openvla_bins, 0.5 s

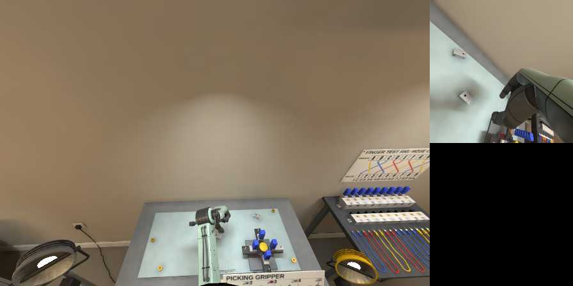R 46 459 867, 34 85 39, 21 -48 85, 23, tips 19 27 149, 20 86 150, 8 52 89, -13 49 80. Base. Camera 1070, 0 -80 -60

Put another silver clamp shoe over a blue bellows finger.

103 187 180 123 134 125 52 128 128 128 128 128 128 128 128 128 128 128 128 128 128 128
